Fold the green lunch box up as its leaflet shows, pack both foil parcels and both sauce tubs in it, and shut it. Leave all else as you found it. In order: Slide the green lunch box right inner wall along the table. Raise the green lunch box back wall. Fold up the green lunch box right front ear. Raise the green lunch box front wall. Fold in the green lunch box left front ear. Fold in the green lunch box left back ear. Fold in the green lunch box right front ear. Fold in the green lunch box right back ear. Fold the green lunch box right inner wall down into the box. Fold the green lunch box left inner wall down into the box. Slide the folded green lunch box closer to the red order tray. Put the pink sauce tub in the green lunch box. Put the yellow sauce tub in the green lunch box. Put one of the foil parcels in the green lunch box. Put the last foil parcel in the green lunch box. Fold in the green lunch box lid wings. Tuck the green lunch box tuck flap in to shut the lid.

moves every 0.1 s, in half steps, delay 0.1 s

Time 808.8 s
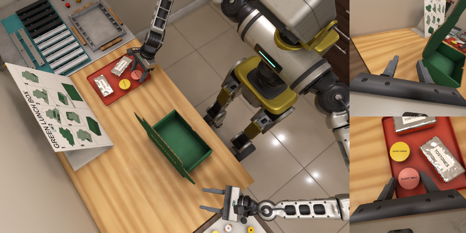C569 R457754403458585470442500582062e508669475 L525726262409537519521500598048e641676257

R501502503500500500497
hold
R501502503503500499497
R499502502503500499500
R499502502500500500497
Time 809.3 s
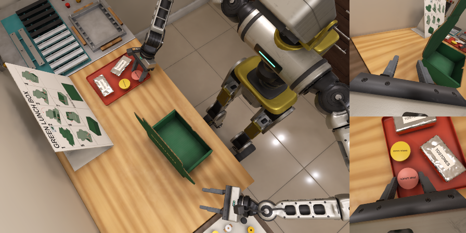C569 R457754403458586470442500582056e508669475 L525726262409537519521500598048e641676257

hold
R499502502502500501497
hold
R499496502
R499472502
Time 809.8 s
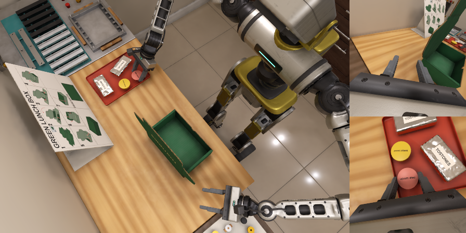C569 R457754404457585470442500582052e508669475 L525726262409538519521500598048e641676257

R498442499
R501430498
R500434500
R500460500
hold
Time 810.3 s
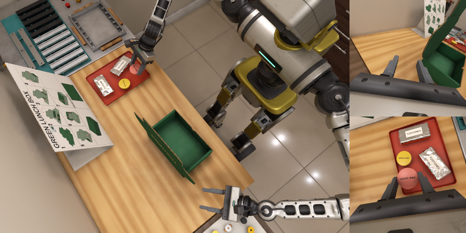C569 R457739404457585470442499582052e512664479 L525726262409537519521500598048e641676257

R498500499
hold
R503498492
R518490460
R533480421500498500500
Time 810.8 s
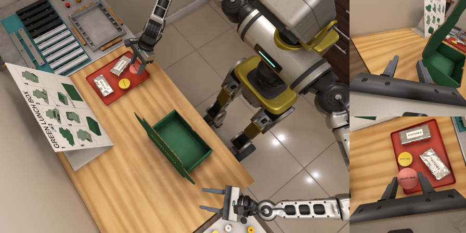C569 R459738400457585470442500582052e511665477 L525726262409538519521500598048e641676257

R540476402500496500500
R540478402
R542482403500496500500e447532438
R542484403
R540488402500496500500
